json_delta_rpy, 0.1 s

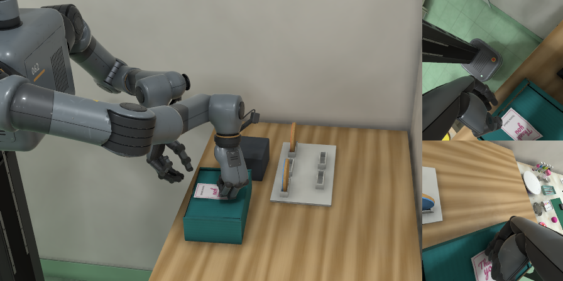R 508 73 874, -35 29 -89, 48 -76 -43, 0, tips 23 44 81, 23 44 123, 6 44 75, -13 40 67. L 389 100 906, 71 -27 -65, 67 -1 74, 22, tips 17 -28 124, 25 -67 124, 6 -66 124, -13 -40 66. Base. Camera 726 -1244 1781, -16 85 -50, 99 16 -4

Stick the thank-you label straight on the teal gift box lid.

{"left": {"position": {"x": 4.1, "y": 14.2, "z": 0.5}, "rotation": {"roll": 0.3, "pitch": 0.0, "yaw": -0.1}}}
